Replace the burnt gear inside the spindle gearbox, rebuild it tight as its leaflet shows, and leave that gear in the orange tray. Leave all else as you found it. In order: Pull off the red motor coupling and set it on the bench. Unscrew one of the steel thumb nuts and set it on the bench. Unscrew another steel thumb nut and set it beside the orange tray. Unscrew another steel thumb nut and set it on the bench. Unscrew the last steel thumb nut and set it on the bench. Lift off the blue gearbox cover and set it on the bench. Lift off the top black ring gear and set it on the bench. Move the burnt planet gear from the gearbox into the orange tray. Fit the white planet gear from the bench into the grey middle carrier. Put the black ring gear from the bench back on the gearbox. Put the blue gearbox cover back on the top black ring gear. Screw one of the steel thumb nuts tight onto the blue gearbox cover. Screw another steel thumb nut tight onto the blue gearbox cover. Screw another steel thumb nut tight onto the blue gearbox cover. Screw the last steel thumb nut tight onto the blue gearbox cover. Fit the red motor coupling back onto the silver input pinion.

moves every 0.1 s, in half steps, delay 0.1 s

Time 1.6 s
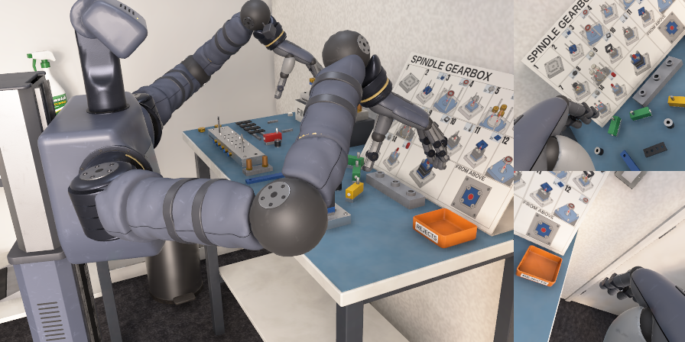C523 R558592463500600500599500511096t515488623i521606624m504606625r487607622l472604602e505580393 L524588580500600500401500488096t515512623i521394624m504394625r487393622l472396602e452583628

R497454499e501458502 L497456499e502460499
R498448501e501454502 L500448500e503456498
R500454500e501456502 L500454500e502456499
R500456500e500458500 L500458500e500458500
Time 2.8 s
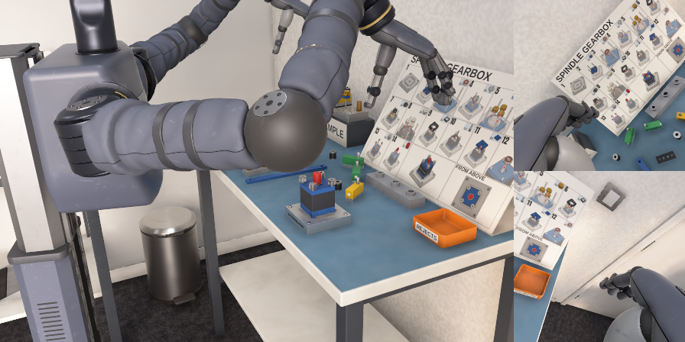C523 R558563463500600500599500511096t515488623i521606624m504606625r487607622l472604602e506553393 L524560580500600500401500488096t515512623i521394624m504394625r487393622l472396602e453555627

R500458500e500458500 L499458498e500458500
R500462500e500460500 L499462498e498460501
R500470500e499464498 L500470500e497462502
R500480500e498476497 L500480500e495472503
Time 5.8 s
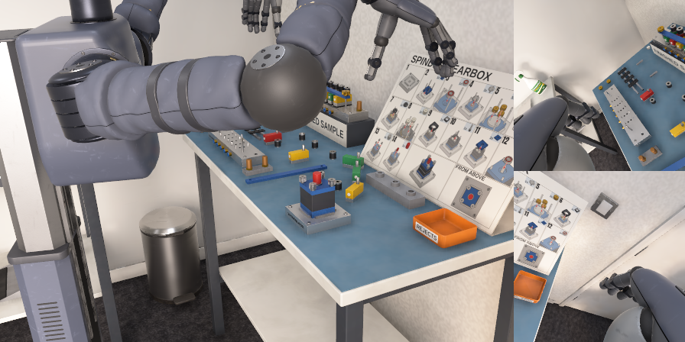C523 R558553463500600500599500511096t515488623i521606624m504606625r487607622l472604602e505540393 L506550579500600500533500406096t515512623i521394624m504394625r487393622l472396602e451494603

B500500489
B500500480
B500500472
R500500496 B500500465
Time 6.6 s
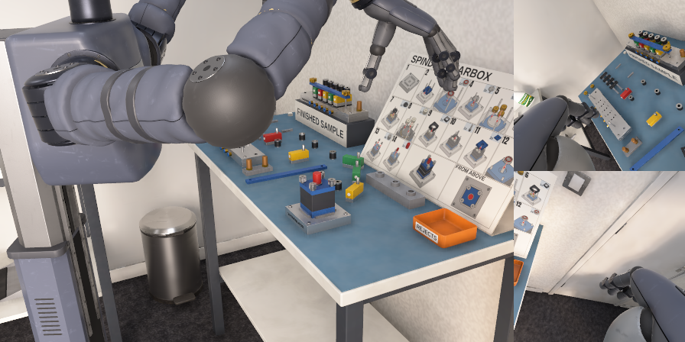C523 R551553441500600500600500496096t515488623i521606624m504606625r487607622l472604602e489540380 L518550563500600500518500402096t515512623i521394624m504394625r487393622l472396602e468494595

L499498498 B500500435
B500500430
R498498497 B500500426
L499500498 B500500423
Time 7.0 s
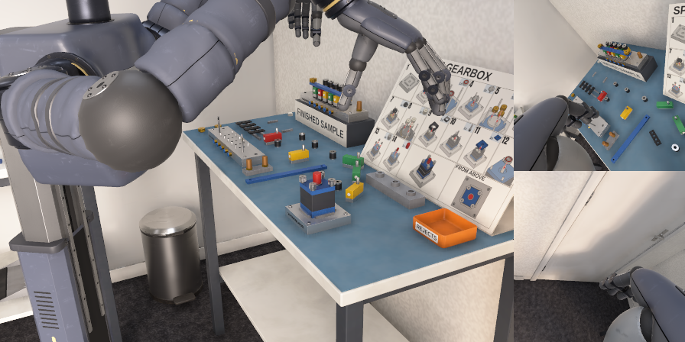C523 R539553414500600500597500476096t515488623i521606624m504606625r487607622l472604602e465540367 L530550541500600500498500400096t515512623i521394624m504394625r487393622l472396602e488494582

B500500421
R498500501 B500500420
B500500419
B500500418
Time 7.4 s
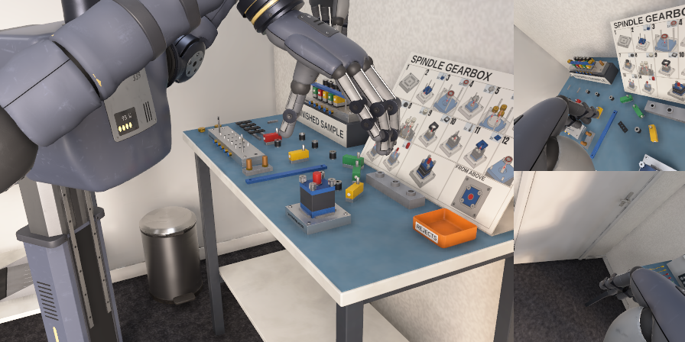C523 R516553386500600500589500453096t515488623i521606624m504606625r487607622l472604602e433540358 L538550511500600500474500403096t515512623i521394624m504394625r487393622l472396602e507494562

B500500418
B500500420
B500500423
B500500425
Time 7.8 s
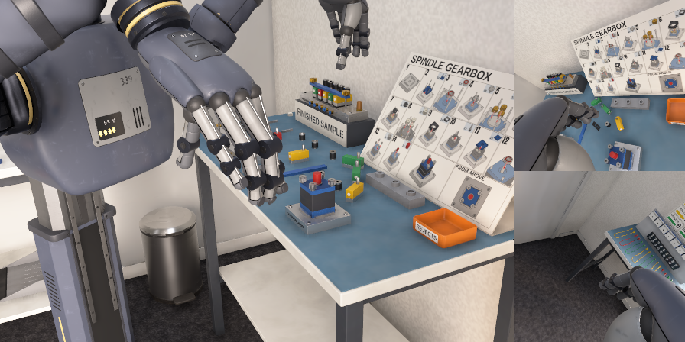C523 R486553364500600500574500433096t515488623i521606624m504606625r487607622l472604602e399540358 L539550480500600500451500413096t515512623i521394624m504394625r487393622l472396602e521494536

B500500429
B500500434
B500500439
B500500444
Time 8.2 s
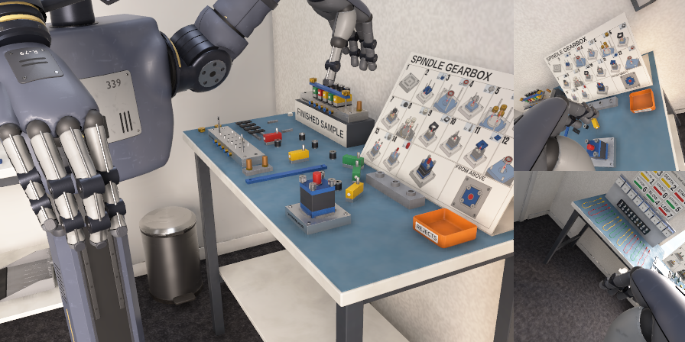C523 R456553351500600500558500418096t515488623i521606624m504606625r487607622l472604602e370541364 L533550452500600500433500426096t515512623i521394624m504394625r487393622l472396602e528494512

B500500450
R503500501 B500500457
B500500464
L502500503 B500500471
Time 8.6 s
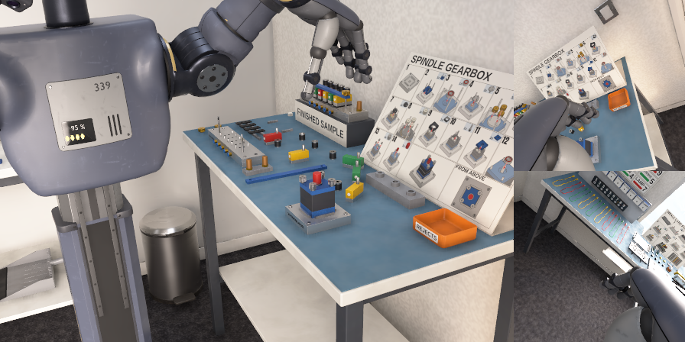C523 R434553346500600500544500410096t515488623i521606624m504606625r487607622l472604602e350541373 L525550434500600500422500437096t515512623i521394624m504394625r487393622l472396602e530494493

B500500479
R502498503 B500500487
R504498502
B493500499
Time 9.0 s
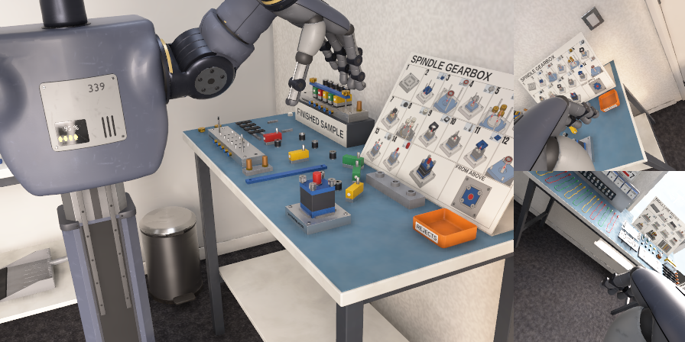C523 R424553346500600500538500407096t515488623i521606624m504606625r487607622l472604602e342540377 L521550427500600500418500443096t515512623i521394624m504394625r487393622l472396602e530494486

L503500501 B481500500
B467500500
B456500501
L493494516 B447500501
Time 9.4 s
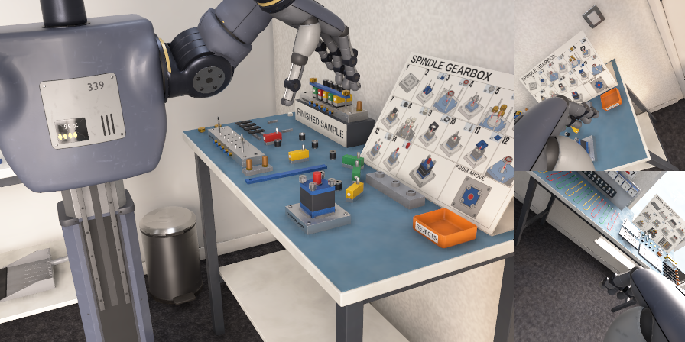C523 R422554351500600501538501407096t515488623i521606624m504606625r487607622l472604602e339540385 L519550432500600501418500443096t515512623i521394624m504394625r487393622l472396602e527495493

B442500501
B442500500
B445500500
B451500500
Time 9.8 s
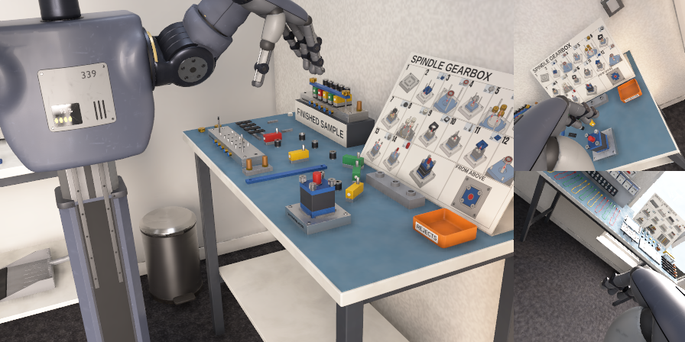C523 R411552376500600500538500407096t515488623i521606624m504606625r487607622l472604602e330540407 L509549458500600500418500443096t515512623i521394624m504394625r487393622l472396602e518495516

B461500500
B474500500
B488500501
B498500505
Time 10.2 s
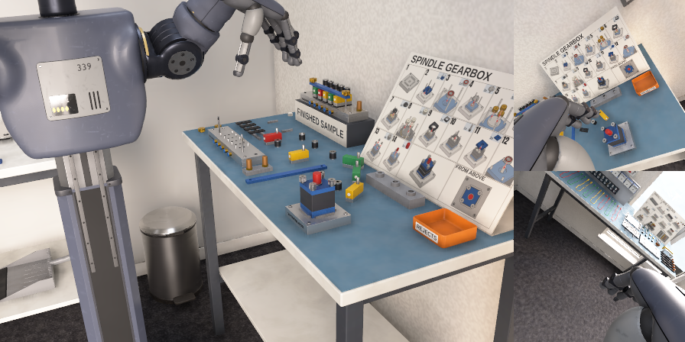C523 R404552393500600499538499407096t515488623i521606624m504606625r487607622l472604602e324540424 L502549475500600499418500443096t515512623i521394624m504394625r487393622l472396602e511495532

B501500515
B500500528
R503498505 B500500541
L501498513 B500500551
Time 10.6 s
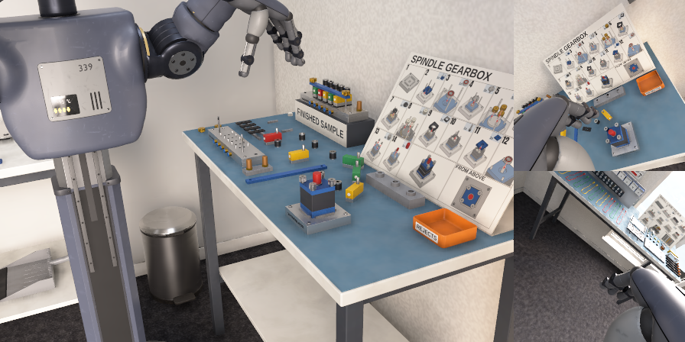C523 R411554392500600500542500409096t515488623i521606624m504606625r487607622l472604602e329540421 L505550477500600500421500439096t515512623i521394624m504394625r487393622l472396602e511495538

B500500560
R504500500 B500500566
B500500571
B500500574
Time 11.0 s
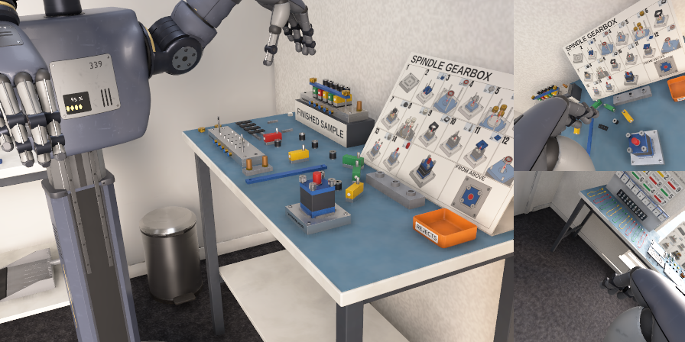C523 R437553399500600500557500418096t515488623i521606624m504606625r487607622l472604602e351540411 L514550500500600500433500426096t515512623i521394624m504394625r487393622l472396602e510495559

B500500575
L499498505 B500500573
B500500569
B500500563
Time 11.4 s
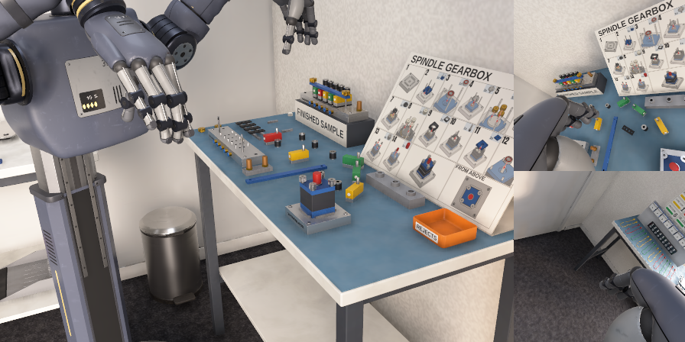C523 R468553412500600500574500433096t515488623i521606624m504606625r487607622l472604602e381540405 L520550528500600500451500413096t515512623i521394624m504394625r487393622l472396602e502495584

B500500555
L498500497 B500500546
R497500499 B500500535
R496500498 B500500523
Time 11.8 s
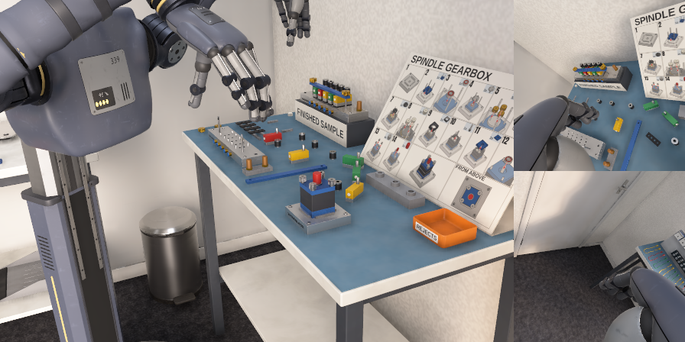C523 R489553427500600500585500447096t515488623i521606624m504606625r487607622l472604602e405540405 L520550550500600500467500406096t515512623i521394624m504394625r487393622l472396602e493495602

B500500510
L499498494
R498500497
hold
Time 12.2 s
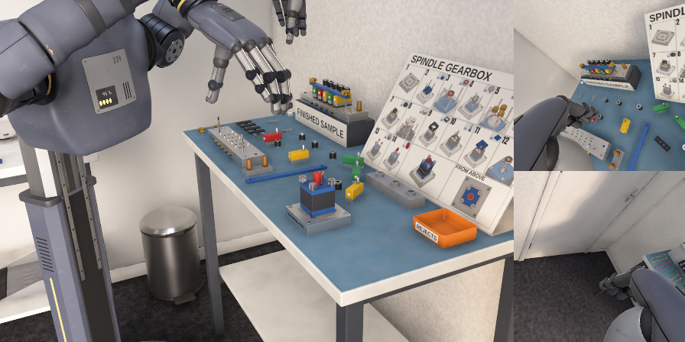C523 R494553431500600500587500451096t515488623i521606624m504606625r487607622l472604602e410540405 L520550555500600500471500404096t515512623i521394624m504394625r487393622l472396602e490495606

hold
hold
hold
Li501500500r500505501
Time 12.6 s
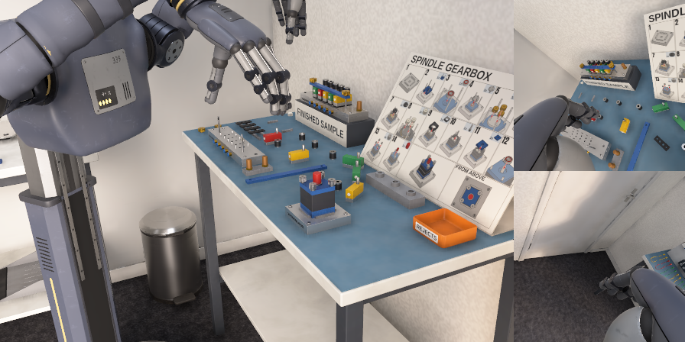C523 R494553430500600500587500451096t515488623i521606624m504606625r487607622l472604602e410540405 L520550555500600500471500404096t515512623i521394624m504394625r487393622l472396602e490494606

Lm501500500r500528499l501515506
Li502500500m502500500r501560478l505546502
Lr502557452l507562477
Lr504531448l506545453
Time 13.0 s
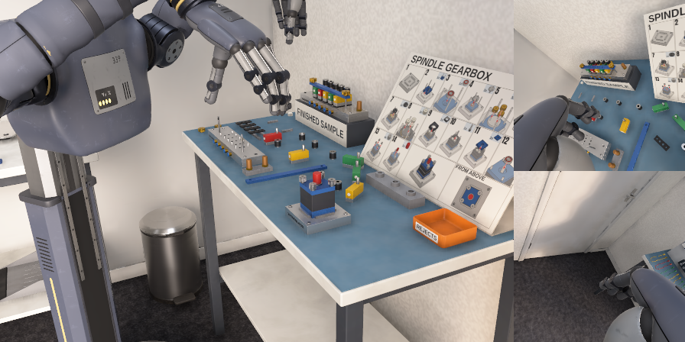C523 R494553430500600500587500451096t515488623i521606624m504606625r487607622l472604602e410540405 L520550554500600500471500404096t515512623i522395624m505394625r486429618l473417609e490495606

Lr502506469l503516461
Lr500500490l500500480
Lr500500498l501500496
Lr500500499l501500497
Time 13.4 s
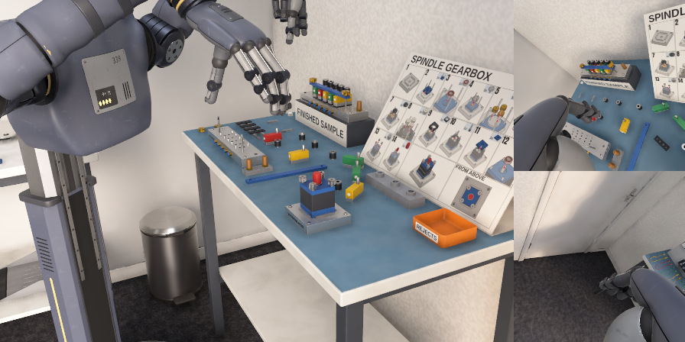C523 R494553430500600500587500451096t515488623i521606624m504606625r487607622l472604602e410540405 L520550555500600500471500404096t515512623i523394624m506394625r490460567l478461563e490495606

L502506496500504500500
L510516489501512502500
L517528481503520501500e524518490
L523540472503528501500e534530487
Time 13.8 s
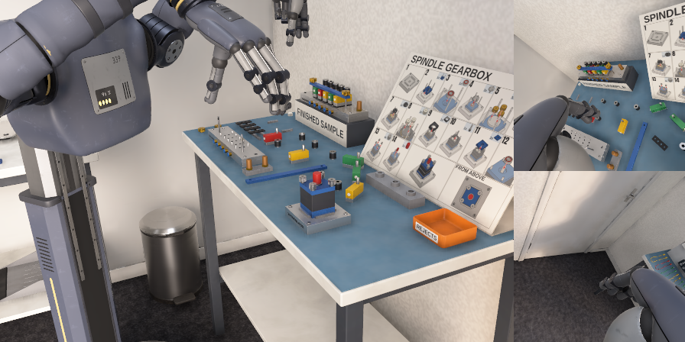C523 R494553430500600500587500451096t515488623i521606624m504606625r487607622l472604602e410540405 L521551553500600500467500406096t515512623i523394624m506394625r490460566l479461560e491495605

L527554463502536503500e540538486
L529564458502542503500e545544483
L527570452501548502500e547552482
L523574447499552503500e548562483
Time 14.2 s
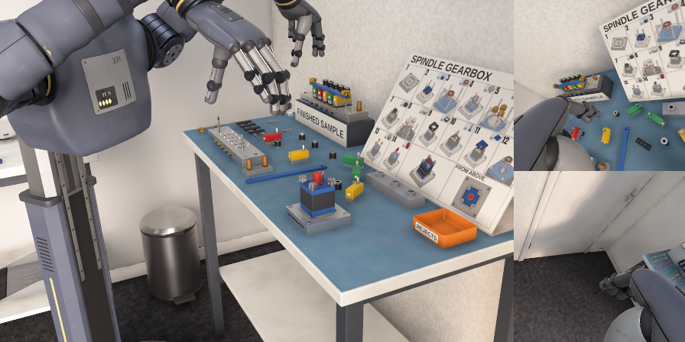C523 R494553430500600500587500451096t515488623i521606624m504606625r487607622l472604602e410540405 L526563546498600503444501417096t515512623i523394624m506394625r490460566l479461560e500503601

L518578443498554504500e546568484
L514578441497554502500e543572486
L509574444497554502500e538576489
L504568447496552500500e531572493
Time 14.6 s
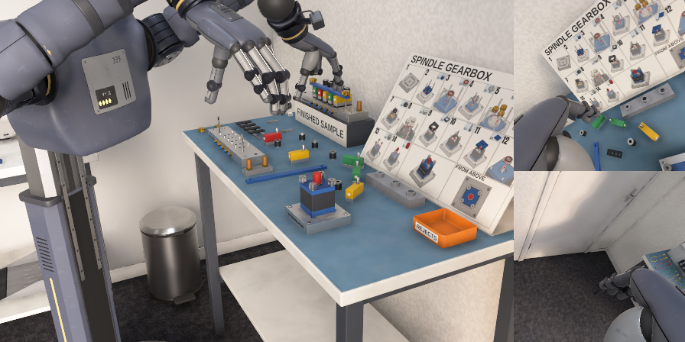C523 R494553430500600500587500451096t515488623i521606624m504606625r487607622l472604602e410540405 L531580533497600504416499446096t515512623i523394624m506394625r490460566l479461560e510518597

L500562452495548499500e525570495
L496552458495540496500e521566500
L494542466495534496500e514558501
L494532471496528498500e510546506
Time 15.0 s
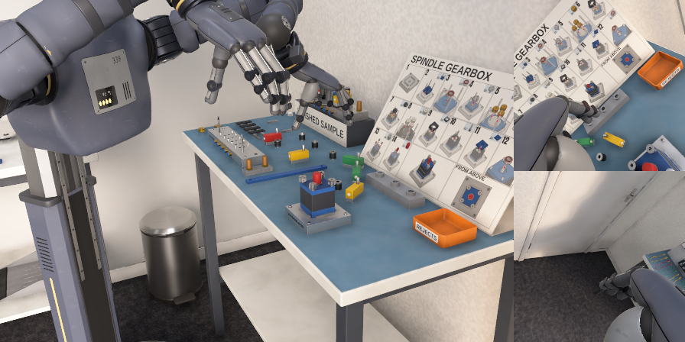C523 R494553430500600500587500451096t515488623i521606624m504606625r487607622l472604602e410540405 L531593523498600502402499479096t515512623i523394624m506394625r490460566l479461560e516533596

L495524480496520498500e505532501
L496514489496512498500e503524505
L498506497e501512502
hold
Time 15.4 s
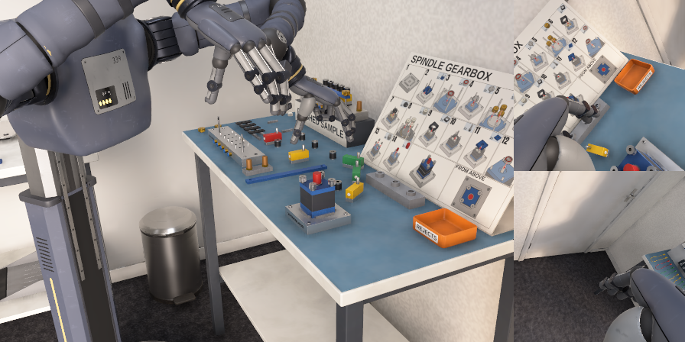C523 R494553430500600500587500451096t515488623i521606624m504606625r487607622l472604602e410540405 L530599518500600500400500496096t515512623i523394624m506394625r490460566l479461560e518541596

hold
L500500500500504500500t500498501i500503501m500502500
L500502500500510500500t500490501i500513501m500510500
L498504501500514500500t500489501i500514501m500512500
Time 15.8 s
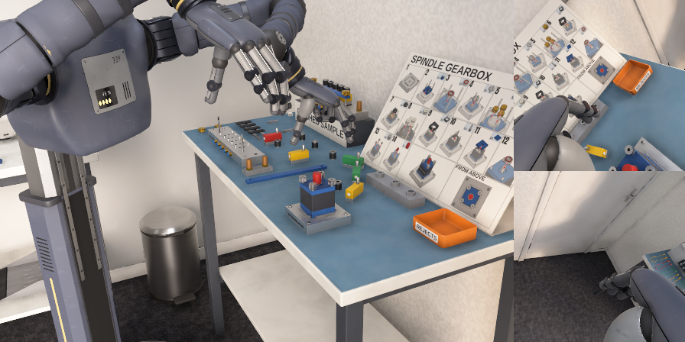C523 R494553430500600500587500451096t515488623i521606624m504606625r487607622l472604602e410540405 L530599518500600500400500497096t515512623i523395625m506394625r490460566l479461560e518541596

L498506501500516500500t500487501i501511500m500512500
L498508501500520500500t500488500i501510500m500512500
L498508501500522500500t500488500i500511500m500512500
L497508502498524501500t500489500i500511500m500512500
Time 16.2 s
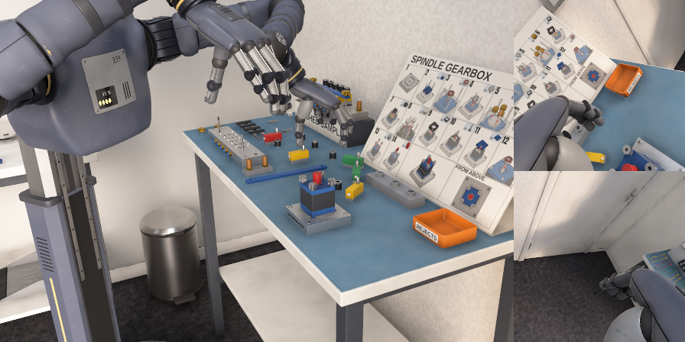C523 R494553430500600500587500451096t515488623i521606624m504606625r487607622l472604602e410540405 L530600518500600500400500510070t515496625i524412626m506410625r490460566l479461560e517542600

L497510502498528501500t500489500i500511500m500512500
L499510503500532500500t500490500i500512500m500512500
L499510503500532500500t500491500i500506500m500510500
L498512501500532500500t500492500i500505500m500505500
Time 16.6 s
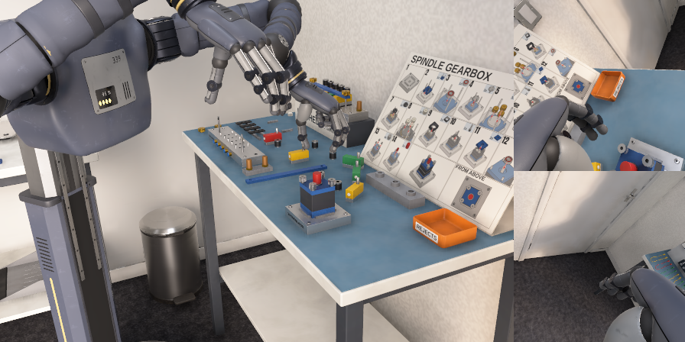C523 R494553430500600500587500451096t515488623i521606624m504606625r487607622l472604602e410540405 L529602518500600500405500531041t515482625i524427626m506426625r490460566l479461560e515544606

L496512500500534500500t500497500m500503500e489502529
L497512502498534501500e488502530
L498510501498534501500t500495499i499504499m500504499r500500499l500499499e488506528
L499512503500534500500t500498500i500500499m501500500r499500500e490506522
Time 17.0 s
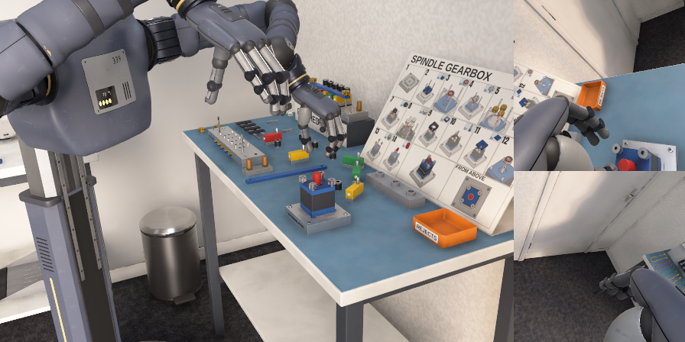C523 R494553430500600500587500451096t515488623i521606624m504606625r487607622l472604602e410540405 L529605518500600500416500554029t515476625i524432626m506432625r490460566l479461560e513545612

L497512502499532498500i500499500
L498512501497532499500l500500501
L498512501498532501500
L498510501500530500500r501500500
